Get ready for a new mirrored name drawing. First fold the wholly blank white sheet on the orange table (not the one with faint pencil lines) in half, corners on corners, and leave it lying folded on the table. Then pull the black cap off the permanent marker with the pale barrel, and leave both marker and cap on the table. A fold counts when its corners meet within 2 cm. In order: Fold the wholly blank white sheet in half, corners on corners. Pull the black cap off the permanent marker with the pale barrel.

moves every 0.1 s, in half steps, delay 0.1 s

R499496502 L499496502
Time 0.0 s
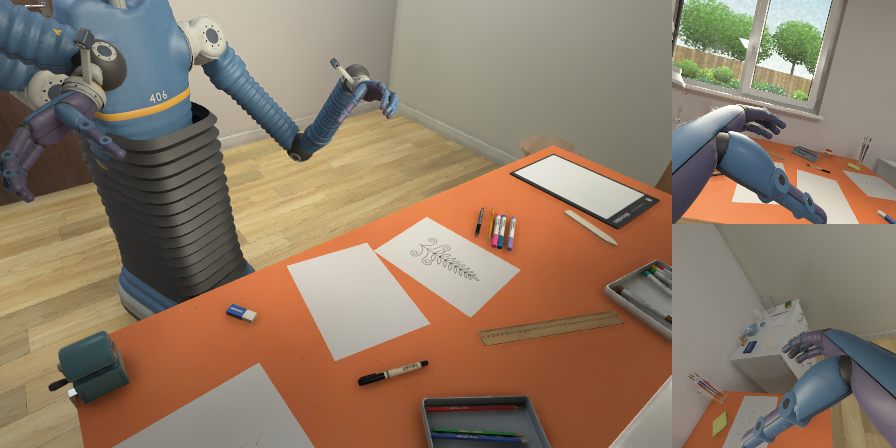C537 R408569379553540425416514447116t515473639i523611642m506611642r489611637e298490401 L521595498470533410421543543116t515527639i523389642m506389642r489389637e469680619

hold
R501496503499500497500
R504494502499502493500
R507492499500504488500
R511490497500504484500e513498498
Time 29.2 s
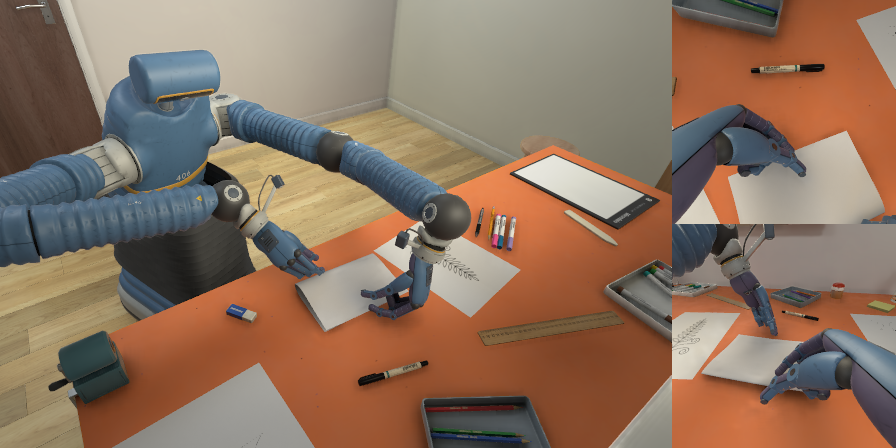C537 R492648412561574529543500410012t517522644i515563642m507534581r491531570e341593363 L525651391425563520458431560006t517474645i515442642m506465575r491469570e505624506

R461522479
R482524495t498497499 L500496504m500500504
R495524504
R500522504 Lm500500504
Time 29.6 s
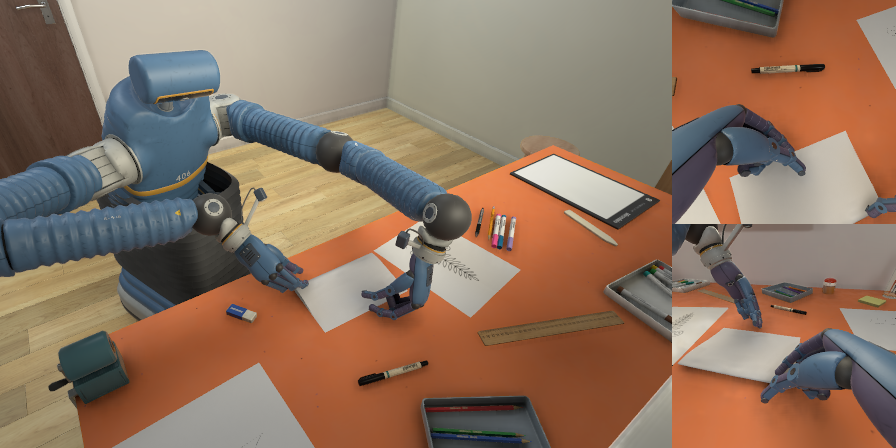C537 R487653409561574529543500410011t517522644i515563642m506534581r491531570e335597362 L525651391425563520458431560004t517473644i515442642m506465577r491469570e504624506

R499514502t498497500m500500499
R499506502
Rt498498500 L496498503m500500503
L496498503t499502499
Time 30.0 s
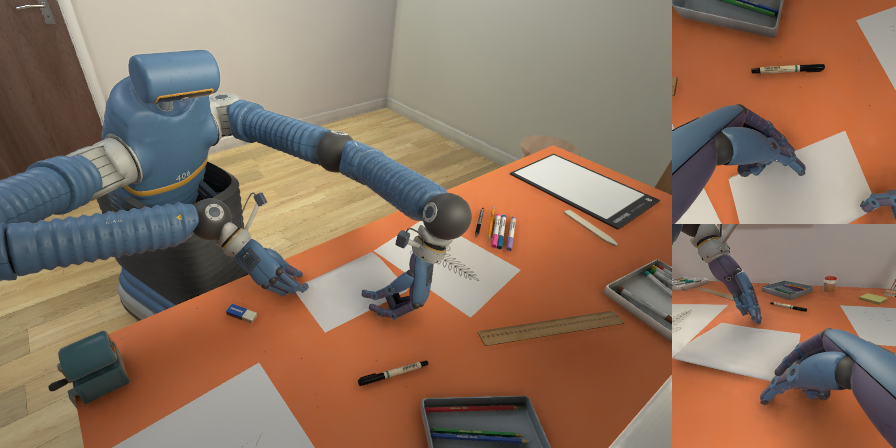C537 R486656409561574529543500410013t516520645i516563642m506534580r491531570e335598362 L525651391425563520458432560004t517473644i515442642m506465579r491469570e504624506

hold
Rt498499500 L502494501496500498500m500500503
Rt497499500 L507492492492500493500
L513490484485500490500e491488495
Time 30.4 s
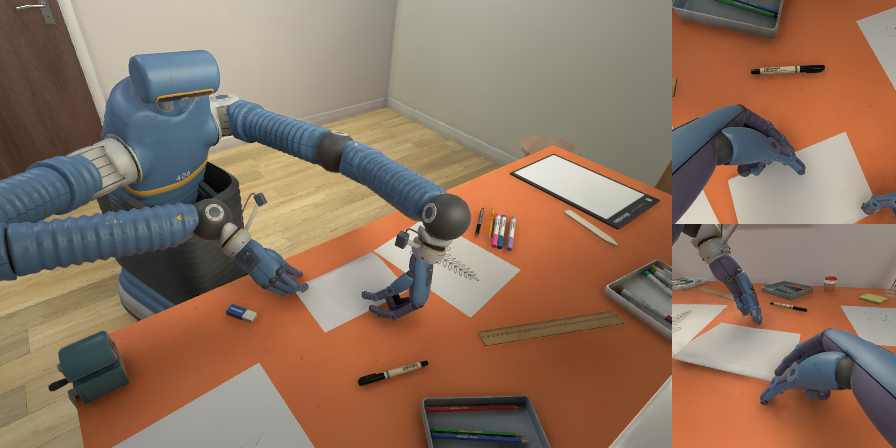C537 R486656409561574529543500410013t516520645i516562642m506534580r491531570e335598362 L526651391426564519457433561003t517472644i515442642m506465580r491469570e505624506

L516486475478500486500t499503498e496482503
R501498503i498501501 L523482471473500483500t499505499i500499500e502480505
R501486503t496499500 L526480466469498481500t499509499i500495500e505482507
R502470501t496499499 L522476469471498482500e504486505
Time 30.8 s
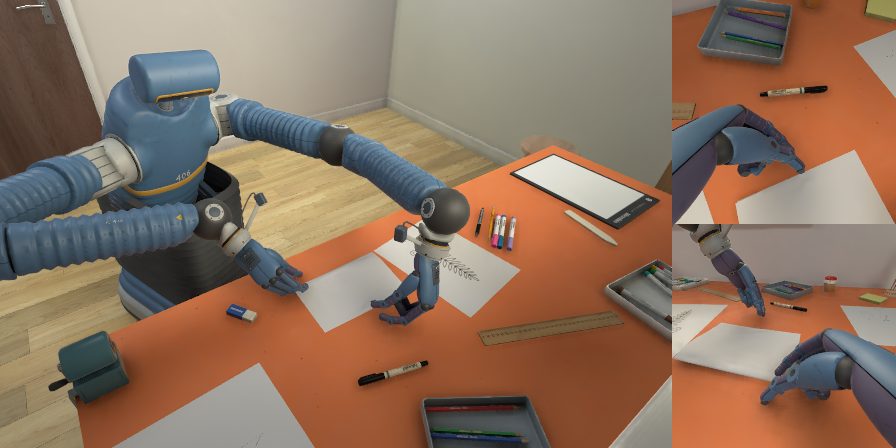C537 R486656409561574529543500410013t516520645i515562642m506534580r491531570e335598362 L530650384434574508451449570003t517471644i515442642m506465581r491469570e506620509

R501458498t498499500 L512482479482500488500
R509456484499502502500t499500500i501500500 L503488486488500489500
R526464457500502504500i501500499e512490502 L501494485488500489500
R542470432502504505500t499500500e522496501 L504492480484502487500
